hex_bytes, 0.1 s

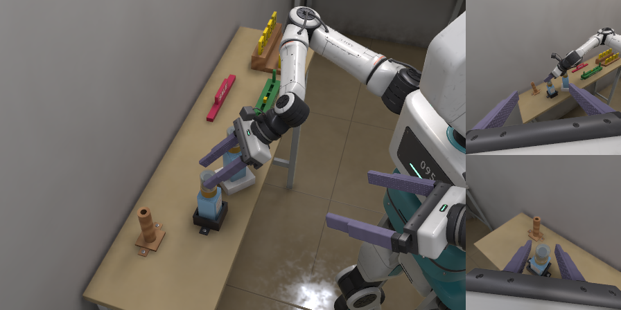R -71 898 747, -74 65 -14, -19 0 98, 59. L 204 677 502, -72 39 57, 65 11 75, 128. Camera 1088, -1 75 67, 100 1 0

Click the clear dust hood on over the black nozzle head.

84480572F800800800899800800800800800800000
